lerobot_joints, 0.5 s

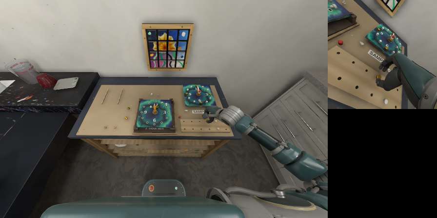R joints 12 64 -33 114 33 -56 45, 485 -283 857, 1 0 -100, 100 0 1, 29, tips 15 24 124, 24 69 125, 6 69 125, -10 40 65, -21 39 59. Torso joints 743. Base. Head 0 54. Camera 125 -6 1455, 59 0 -81, 0 -100 0
{"j1.pos": 12.4, "j2.pos": 64.0, "j3.pos": -32.7, "j4.pos": 114.2, "j5.pos": 33.4, "j6.pos": -55.8, "j7.pos": 44.7, "grip.pos": 31, "thumb_x.pos": 15.5, "thumb_y.pos": 24.2, "thumb_z.pos": 124.0, "index_x.pos": 23.7, "index_y.pos": 68.5, "index_z.pos": 125.1, "middle_x.pos": 6.3, "middle_y.pos": 68.7, "middle_z.pos": 125.0, "ring_x.pos": -9.9, "ring_y.pos": 40.2, "ring_z.pos": 65.5, "little_x.pos": -21.3, "little_y.pos": 38.8, "little_z.pos": 59.5, "t1.pos": 743.2, "forward.pos": 0.0, "left.pos": 0.0, "turn_left.pos": 0.0, "pan.pos": -0.1, "tilt.pos": 53.9}

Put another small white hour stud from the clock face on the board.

{"j1.pos": 26.1, "j2.pos": 44.5, "j3.pos": -39.4, "j4.pos": 111.8, "j5.pos": 24.8, "j6.pos": -73.7, "j7.pos": 45.3, "grip.pos": 30, "thumb_x.pos": 15.4, "thumb_y.pos": 24.8, "thumb_z.pos": 123.9, "index_x.pos": 23.7, "index_y.pos": 69.0, "index_z.pos": 125.3, "middle_x.pos": 6.5, "middle_y.pos": 68.1, "middle_z.pos": 125.0, "ring_x.pos": -10.0, "ring_y.pos": 40.6, "ring_z.pos": 65.7, "little_x.pos": -21.0, "little_y.pos": 38.8, "little_z.pos": 59.6, "t1.pos": 743.1, "forward.pos": 0.0, "left.pos": 0.0, "turn_left.pos": 0.0, "pan.pos": 0.0, "tilt.pos": 53.9}
